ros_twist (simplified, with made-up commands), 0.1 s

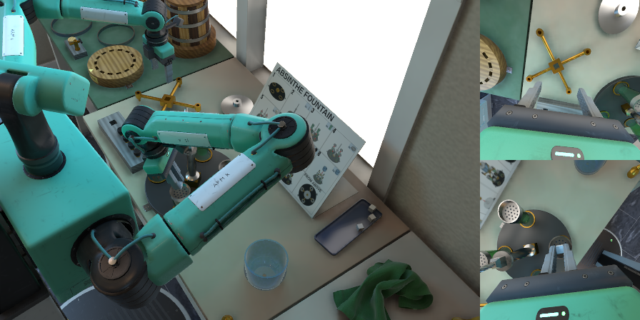R 339 9 157, 22 -27 -94, -79 -62 0, 15. L 545 399 171, 0 0 -100, 0 -100 0, 74. Base. Camera -41 -707 1174, 42 50 -76, 78 -63 1

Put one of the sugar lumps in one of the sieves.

right_twist: {linear: {x: 0.002, y: 0.002, z: -0.057}, angular: {x: 0.00, y: 0.00, z: 0.00}}
right_gripper: {position: 0.012}
left_twist: {linear: {x: 0.000, y: 0.000, z: 0.000}, angular: {x: 0.00, y: 0.00, z: 0.00}}
left_gripper: {position: 0.074}
cmd_vel: {linear: {x: 0.000, y: 0.000}, angular: {z: 0.00}}
